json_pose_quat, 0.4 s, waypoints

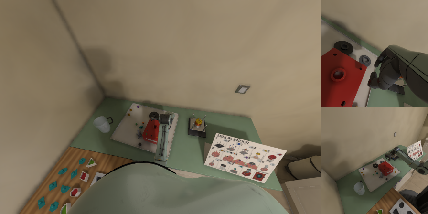R 515 -329 161, 1 -1 -100, 64 -77 2, 10, tips 23 35 127, 23 77 133, 8 52 86, -13 48 77. Base. Head -29 49. Camera 98 -37 953, 57 -31 -76, -48 -88 0
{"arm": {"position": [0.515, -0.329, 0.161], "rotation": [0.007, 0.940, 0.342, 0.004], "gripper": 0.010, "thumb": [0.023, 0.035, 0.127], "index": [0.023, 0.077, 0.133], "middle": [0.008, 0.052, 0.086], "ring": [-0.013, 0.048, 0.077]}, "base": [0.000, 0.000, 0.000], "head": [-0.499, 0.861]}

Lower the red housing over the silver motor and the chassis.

{"arm": {"position": [0.547, -0.239, 0.153], "rotation": [0.001, 0.931, 0.364, -0.001], "gripper": 0.029, "thumb": [0.022, 0.023, 0.129], "index": [0.022, 0.090, 0.130], "middle": [0.008, 0.053, 0.090], "ring": [-0.013, 0.048, 0.080]}}
